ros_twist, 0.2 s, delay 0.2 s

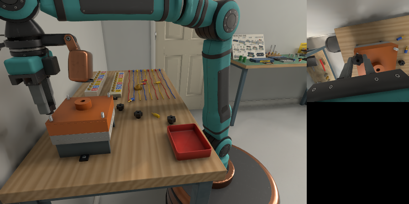R 583 417 163, 0 0 -100, 33 -94 0, 30. Camera 273 731 349, 14 -88 -45, -99 -15 -1

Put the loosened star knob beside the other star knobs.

twist: {linear: {x: -0.098, y: -0.207, z: 0.018}, angular: {x: 0.00, y: 0.00, z: -0.51}}
gripper: {position: 0.000}
